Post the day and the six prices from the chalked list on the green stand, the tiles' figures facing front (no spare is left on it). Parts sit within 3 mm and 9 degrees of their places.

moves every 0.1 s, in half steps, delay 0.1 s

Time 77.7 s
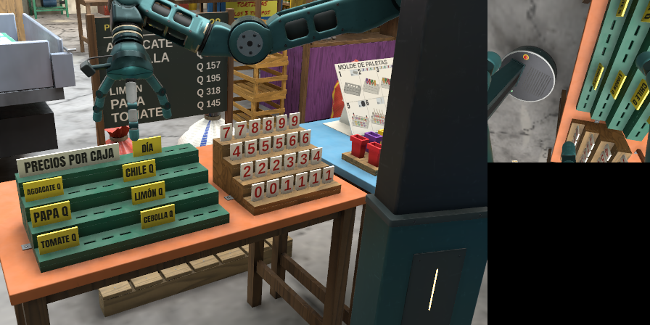C523 R444589500500600500477500597148t500416653i573542653m427542653e503549519

hold
R499506502501500503500t500506500i495497500m505497500
R499518506502502505500t500511500i491495500m509495500
R499538511505504509500t500507502i490494503m510494503
R500558518508506515500t500499500i500500499m500500499
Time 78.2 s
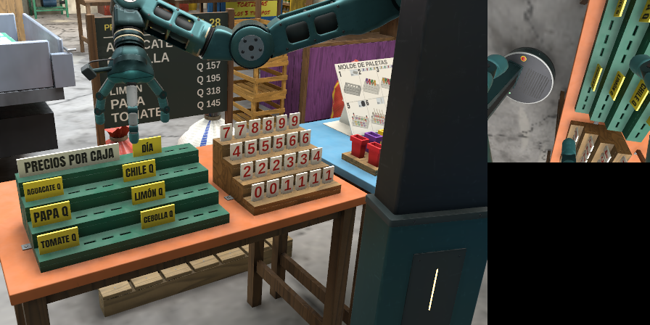C523 R443591500497600501478498597135t500424653i566538653m434538653e504551519

R507578528512508521500t500500499i499499499m501499499
R516592536514508527500
R528594544517508530500t500503499
R542586551521508530500t500510502i487492502m513492502
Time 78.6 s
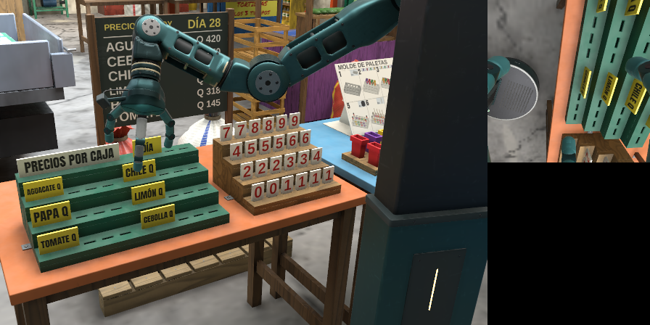C523 R445609507481598511484486598131t500425652i563537653m437537653e513569520

R556574555524506529500t500501500i499500500m501500500
R568562557522502528500i503502499m497502499
R579548557524500524500
R585536558526500521500
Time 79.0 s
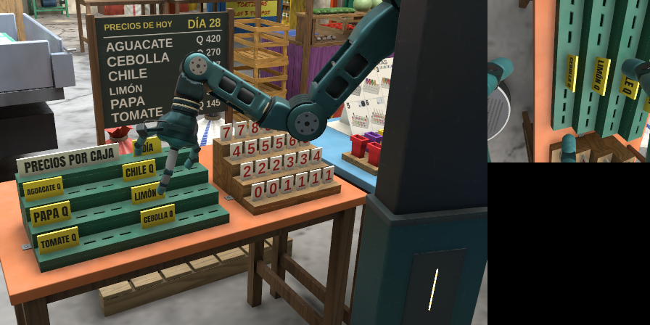C523 R457624520462588527492468594127t500427653i561535653m439535653e535592521

R590526558525498516500
R592518559525494512500
R592510559526492506500
R592508559526492501500
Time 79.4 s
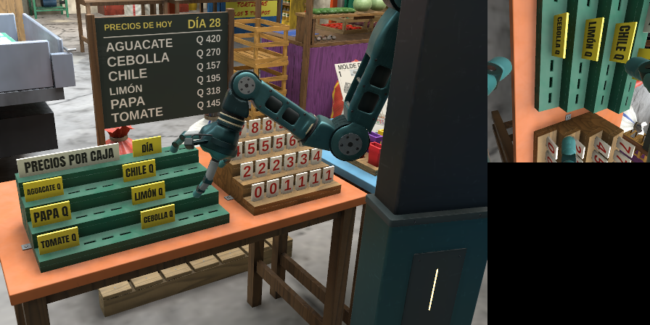C523 R477629532451577541494450586130t500426652i563537652m437536652e560603523

R590508558526490497500
R589508560526488492500
R588508561526488488500
R586510562524486482500
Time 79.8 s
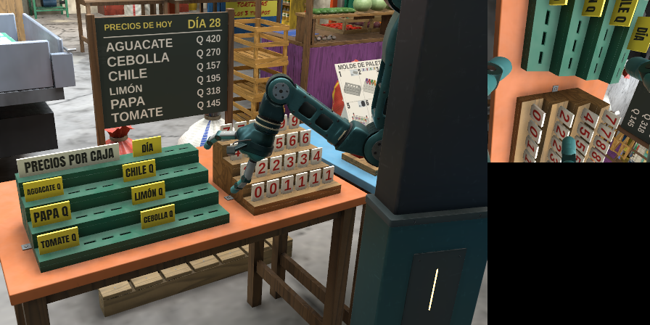C523 R497630545449570550485435575130t500426652i563537652m437536652e580607523

R584512566520486481500
R583514568518488480500
R576512560517490482500
R563508550515494487500
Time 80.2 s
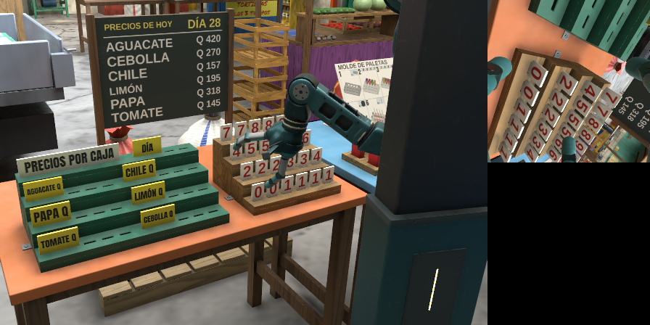C523 R515632559453569555468428562130t500426652i563537652m437536652e593606519

R547504537511496492500
R533502524508498493500
R518500513
hold
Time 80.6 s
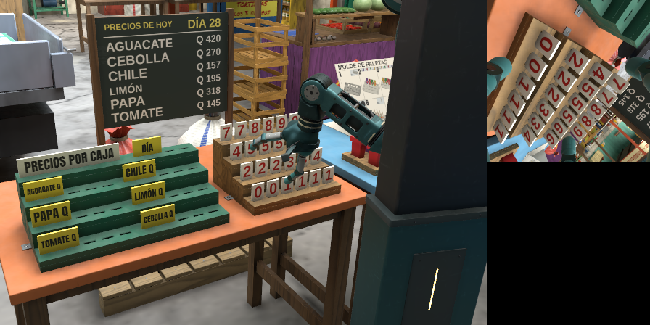C523 R525633566455568558462426556130t500426652i563537652m437536652e598605515

hold
hold
hold
B500500501
B499500507
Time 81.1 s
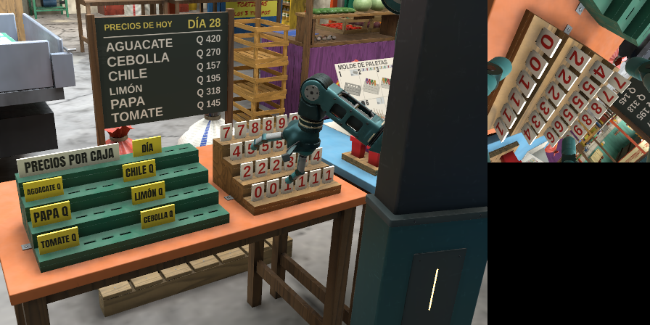C523 R525633567456568559462426556130t500426652i563537652m437536652e599605515

B498500518
R500500500 B497500530
B497500542
B496500552
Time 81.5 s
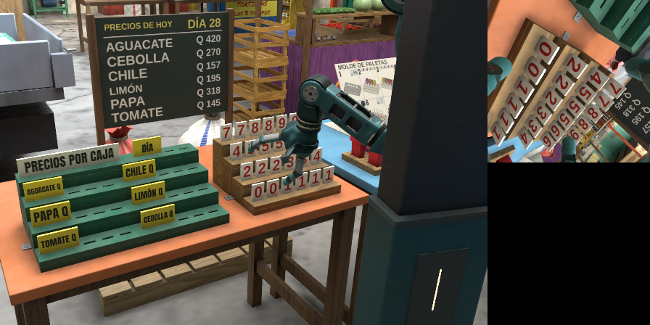C523 R522633563453568557459426554130t500426652i563537652m437536652e598605515

R498500499 B495500560
B493500567
B493500573
R501500498500498500500 B493500577
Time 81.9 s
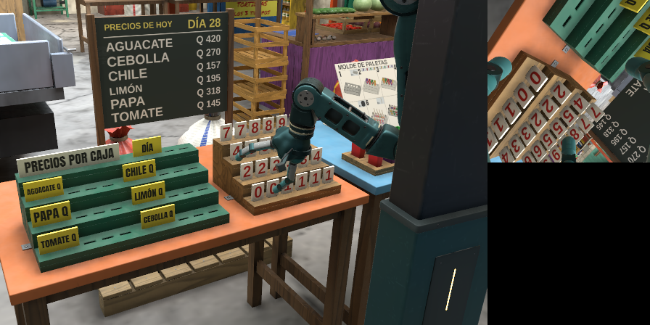C523 R513633548444568548450426546130t500426652i563537652m437536652e597605514

R501500498 B493499579
B493499579
B493499577
B493500572
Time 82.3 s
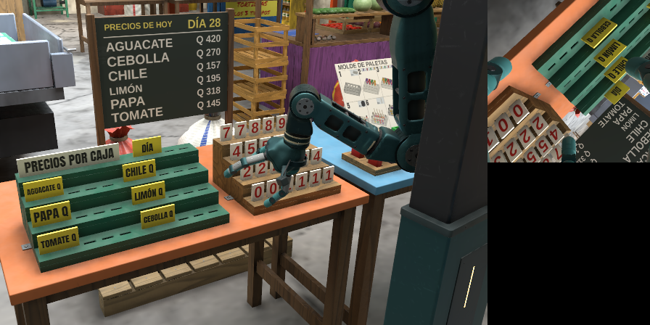C523 R506633526434568533441426533130t500426652i563537652m437536652e595605513

B494500567
B495500559
B495500550
R499500502 B496500540
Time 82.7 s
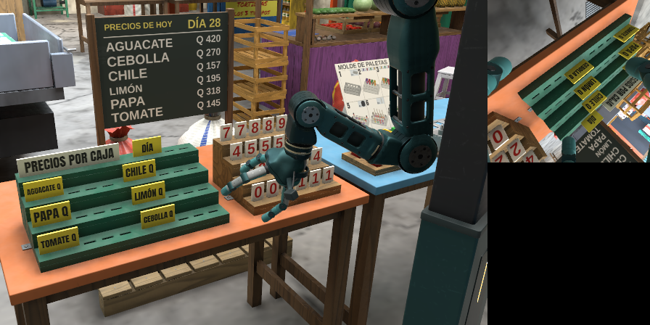C523 R504633507429568519435426520130t500426652i563537652m437536652e594605511

B497500529
B498500517
R499500502500502500500 B501500508
B507500511
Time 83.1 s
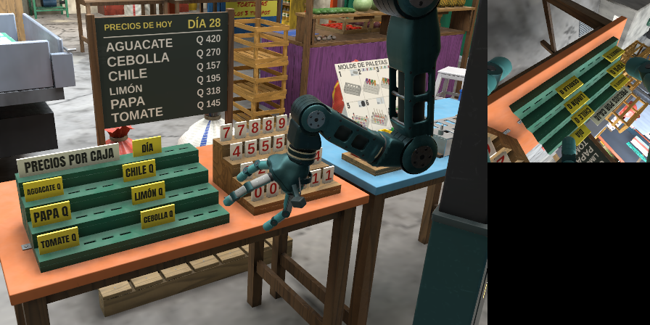C523 R504633498427568512434426514130t500426652i563537652m437536652e593605511

B517500525
B527501541
B536502555
B542502564
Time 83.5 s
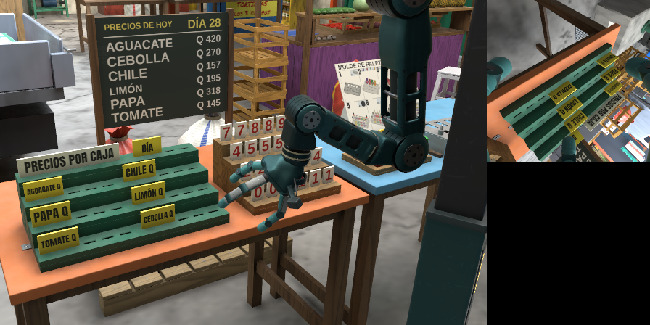C523 R499633494427567508433426510130t500426652i563537652m437536652e586605514

R496502500 B545503568
R499500497500498500500 B545503569
B543503566
B538502558
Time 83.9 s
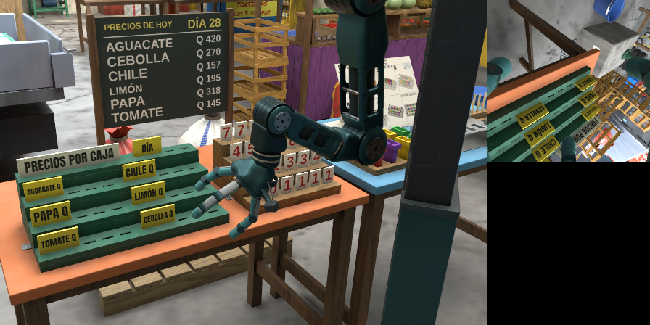C523 R484633484427568492432426496130t500426652i563537652m437536652e566605521

B531501547
R502500501 B522501533
B511500518
R506498501
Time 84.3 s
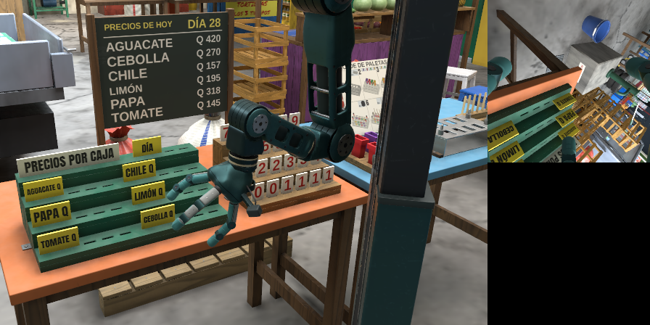C523 R474633475429568481434427486130t500426652i563537652m437536652e551605523

hold
hold
R499500502500502500500
hold
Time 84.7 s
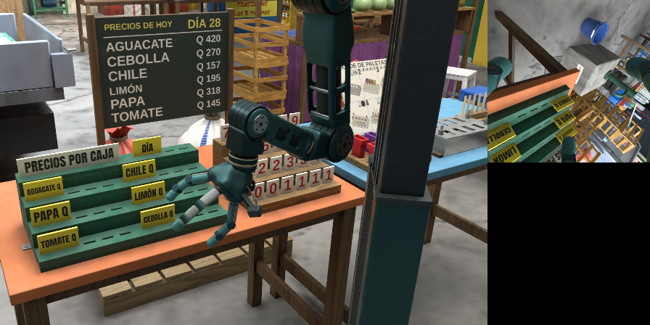C523 R475633474429568481434426485130t500426652i563537652m437536652e550605523

hold
hold
hold
hold
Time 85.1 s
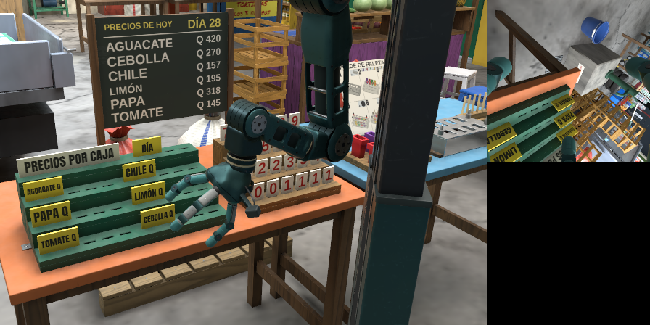C523 R474633475429568481434426486130t500426652i563537652m437536652e550605523

R499500502t500502500i499499500m501499500
R490500511502498501500t500508500i494497500m506497500
R484498525504494502500t500513500i489494500m511494500
R474494550505488503500i489494500m511494500
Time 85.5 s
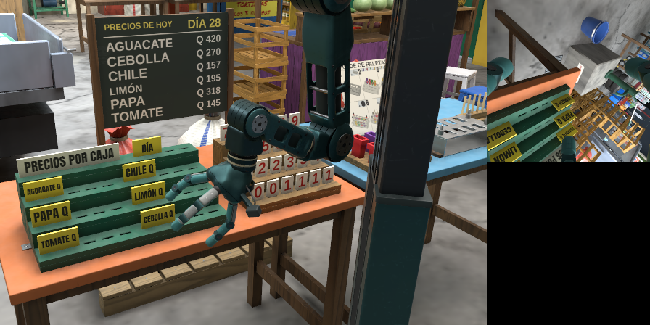C523 R474633475429568481434426485125t500429652i561535652m439535652e550605523

R469492571510482502500t500506500i489494500m511494500
R472494593514480502500t500503500i489494500m511494500
R481498606514478502500t500504500i489494500m511494500
R496502611515478501500t500507500i489494500m511494500
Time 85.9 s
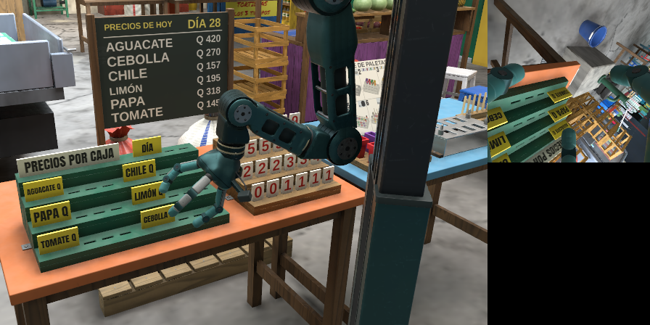C523 R468632490430568477438427472096t500440652i547527652m453527652e555605518

R510504611516480499500t500509500i490494500m510494500
R526506609516482494500t500509500i490494500m510494500
R537510606516484494500t500511500i490494500m510494500
R544512603514486493500t500512500i490494500m510494500
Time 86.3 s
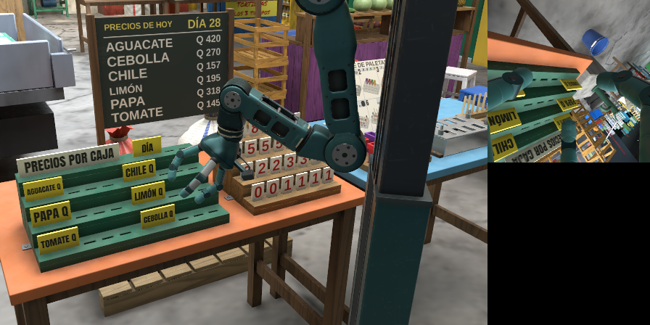C523 R470633513436571473443431456070t500450652i535520652m465520652e556604508

R551516599515488492500t500512500i490494500m510494500
R554518596513488491500t500512500i490494500m510494500
R556522593513490491500t500512500i496498500m504498500
R558522593514490489500t500512500i496498500m504498500
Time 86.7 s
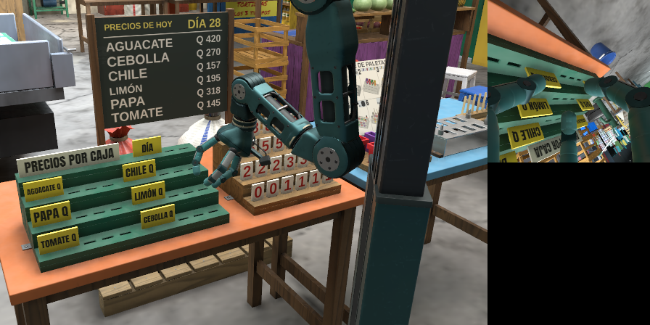C523 R481636535442577473445439444041t500465653i523513652m477513652e551605500

R555520594514490489500t500503499i495497498m506497498
R556518597512490488500t500509496i484491493m516491493
R553516598512488488500t500501500i500500501m501500500
R553514598515488487500t500507498i495497498m504497498
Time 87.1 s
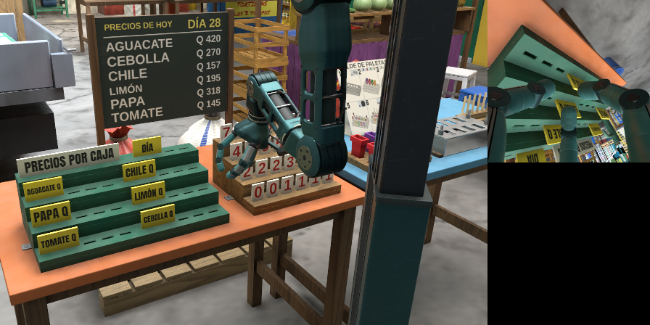C523 R493640555450583476445448434022t500476651i515508650m486508650e542606503

R553510598515488487500t500497502i507504503m492505503
R553504598513488486500t500499502
R552498600513488486500m494503503
R553494598513488486500
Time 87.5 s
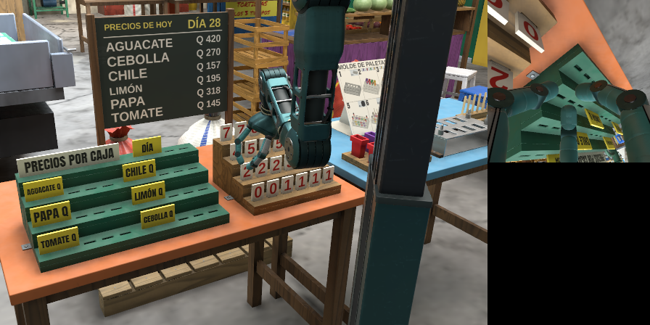C523 R506643576460589479448459425024t500477652i516509651m483510651e536607515

R552492595513488486500t500501500
R549490587511490485500
R547490578510490487500
R540492561508492488500
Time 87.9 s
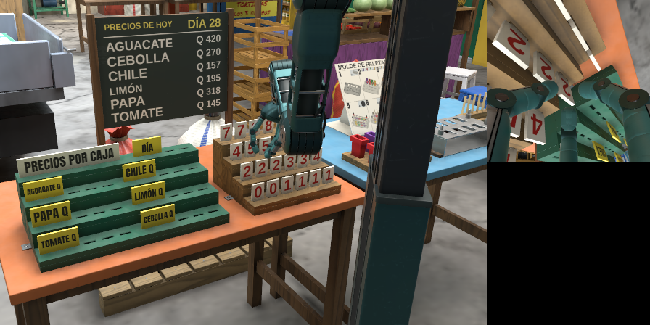C523 R517641596470594483452470418027t500478653i518511652m481511653e535605530

R531496543506494492500
R520504527505496494500
R512510517
R505512509
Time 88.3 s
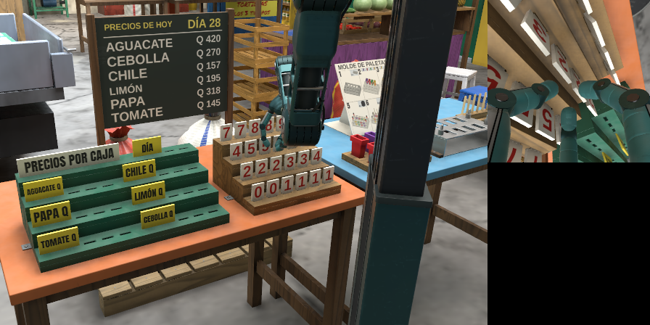C523 R525641607477596486454477414027t500478653i518511652m481511653e535603537

R501512503
R500510500
R500506500
R500504500
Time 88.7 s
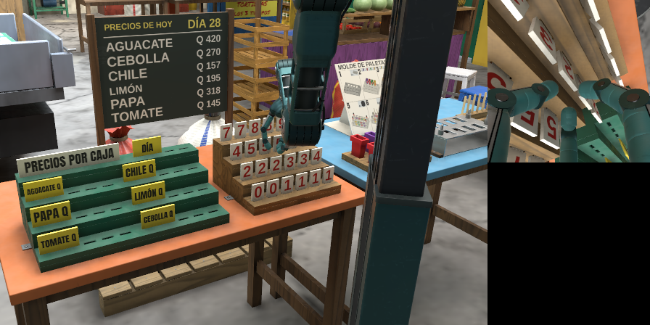C523 R526643608478596486454477414027t500478653i518511652m481511653e535603538

hold
hold
hold
R500490500
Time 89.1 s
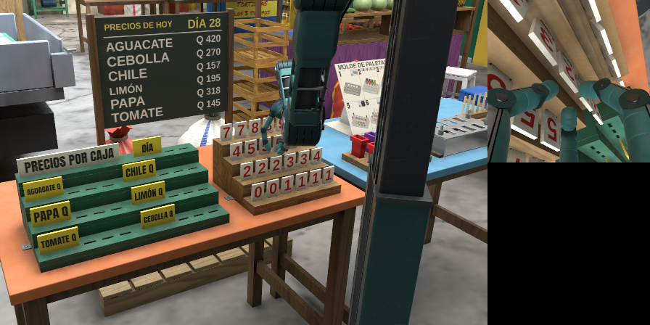C523 R526644608478597486454477414027t500478653i518511652m481511653e535603537

R500486500
R498502499
R498524499
R498540499501500498500
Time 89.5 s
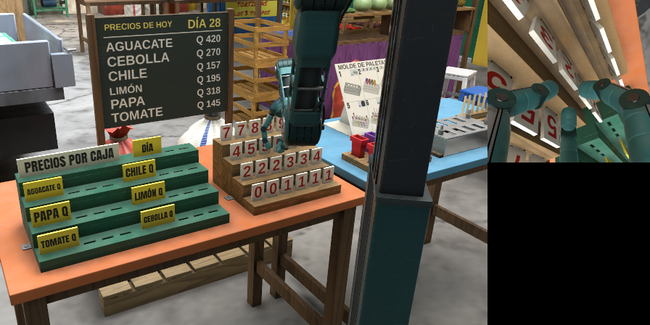C523 R525644608478597486454477414027t500478653i518511652m481511653e535603537

R501544498
R501538498
R500526500
R500512500
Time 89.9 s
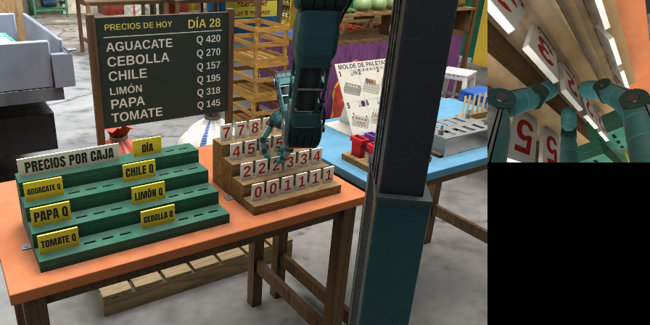C523 R525652608478597487454478414027t500478653i518511652m481511653e535603535

hold
R500500500
hold
Rt500503500i498499501m503498500
R500506500t500506500i496498501m505497500
R500510500499498502500m505497500
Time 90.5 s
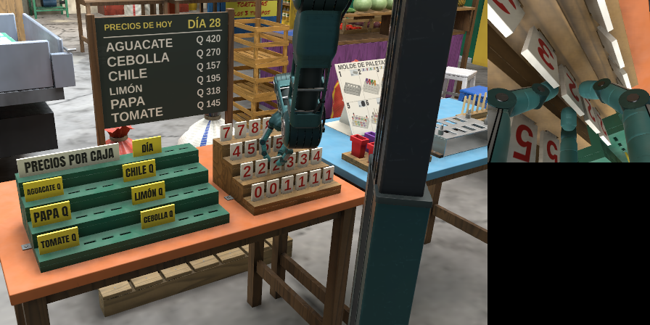C523 R525653608478597487454478414026t500479653i518511652m481511653e535604535

R500510500t500506500i495497500m505497500
Rt500506500i494497500m505497500
R498502499t500506499i494497499m505497499
Rt500506499i494497499m506497499
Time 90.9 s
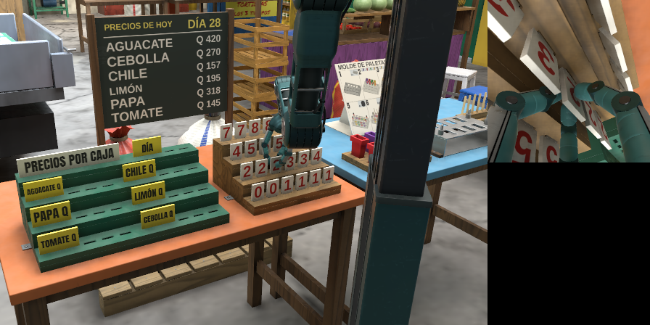C523 R525655608478597486455477414012t500487653i513507653m487507653e536604535

Rt500500499i499499499m505497500
R500498500t500499500m505497500
R500490500m506497499
R500474500t500507497i489494494m508495494
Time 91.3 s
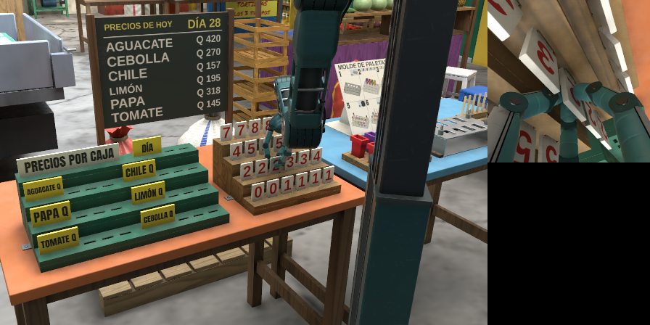C523 R525655607478597486455477414008t500488652i513507654m491505654e535604535

R498450499t500513494i481489489m515491489
R492430498t500516491i476486485m519489485
R475416497
R454414494
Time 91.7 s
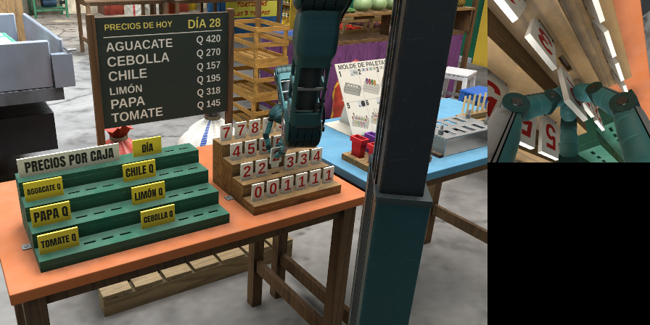C523 R525645607478597487455478414002t500492651i512507653m494503652e535603536

R429424491498500499500
R410440489
R400454488496500498500
R396468486
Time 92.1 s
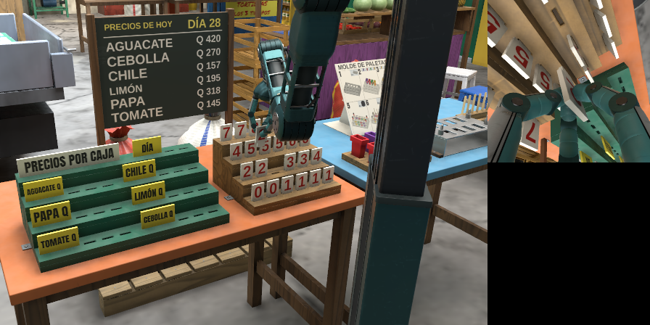C523 R511629606478597487454478414002t500493651i512507653m494503652e530601542

R394478486496500500500
R394486486496500500500
R391490486496500498500
R391492486496500498500
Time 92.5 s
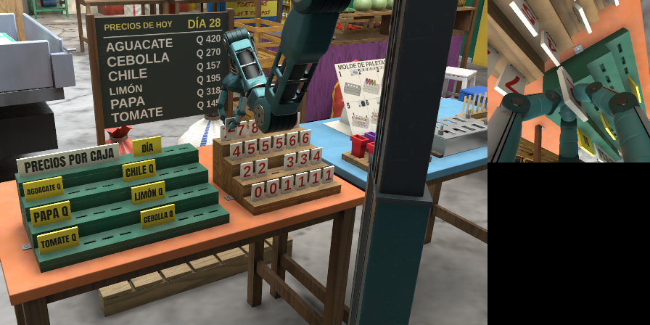C523 R488623603479597484454476414002t500493651i512507653m494503652e519597547

R391492486
R392492485498500499500
R392496485498500499500
R399502485
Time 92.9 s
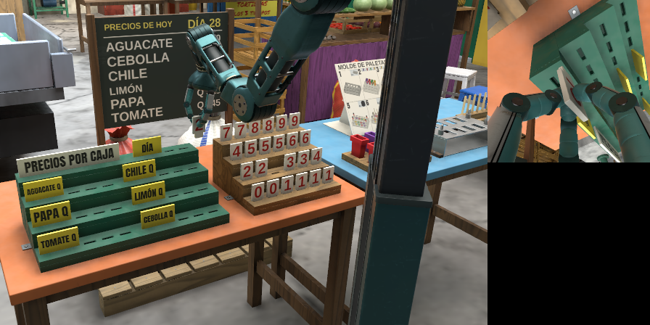C523 R464622600481597482454475415002t500493651i512507653m494503652e505591550

R421518489
R448530493
R475532497
R494528499
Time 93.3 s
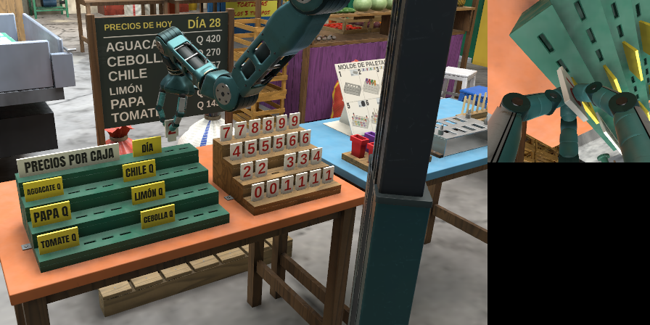C523 R447625598482597482454475415002t500493651i512507653m494503652e495585551

R503518499
hold
hold
hold
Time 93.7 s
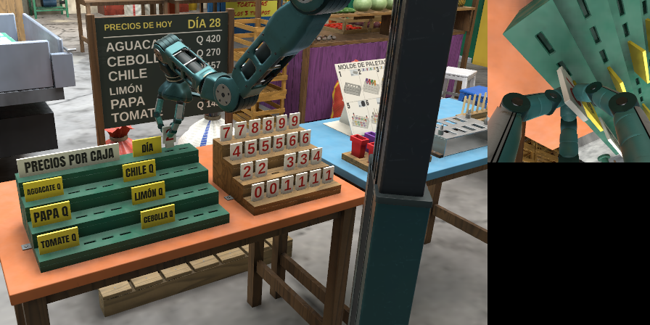C523 R446629597481596482454475415002t500493651i512507653m494503652e496586550

R499508502496502498500
R499518502494504499500
R499522502
R500522500
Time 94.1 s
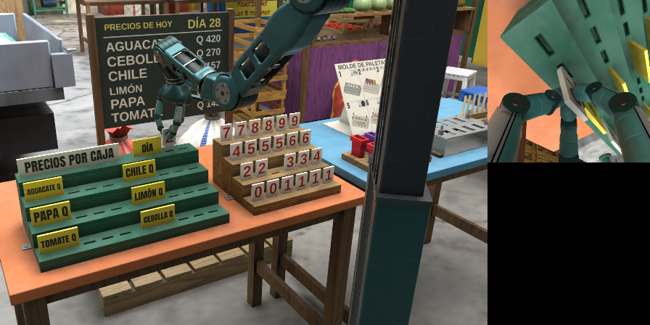C523 R446632598481596480452473417002t500493651i512507653m494503652e495585551

R498518499
R498514499
R500508500
hold
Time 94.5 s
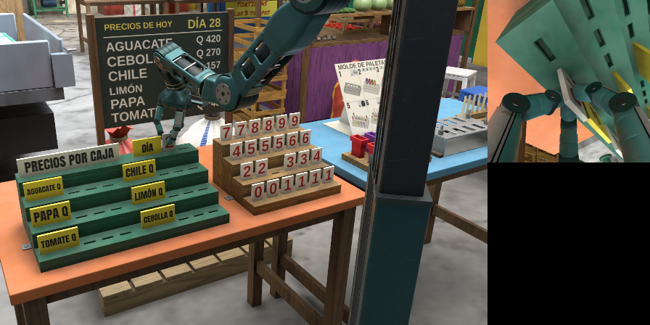C523 R445635598481596479452473417002t500493651i512507653m494503652e496585551

hold
R500500500t500510494i480488487m515491489
R500498500t500501498i490494493m504497495
Rt500489501i503502498m492505500
R500496500t500486502i507504500m487507501
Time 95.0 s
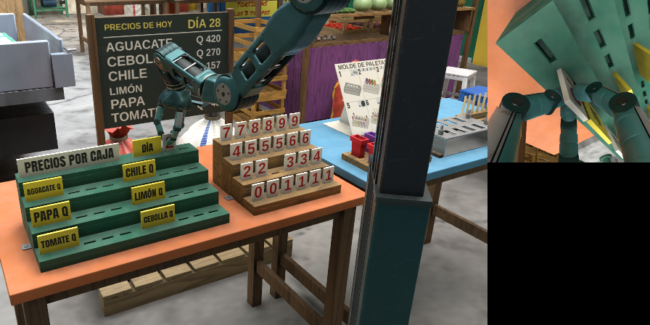C523 R446635598481596479452473417003t500492651i512507653m494504651e496585551

R500486500t500486502i508504500m486508502
R500476500t500493501m491505502
R504460502t500499500i502501500m497502500
R512450508
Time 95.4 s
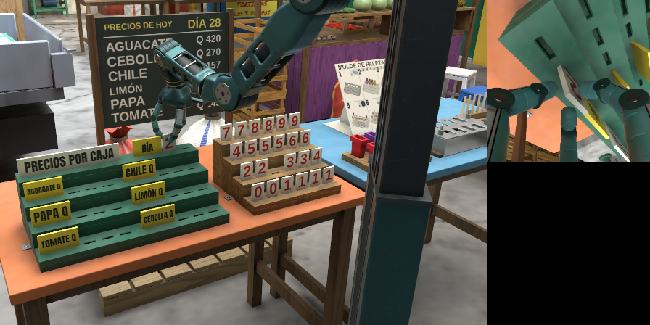C523 R446632598481596480452473416028t500477652i519511652m481511652e496585551

R534452521
R557464534m501500500
R576478545
R586486552500500500500
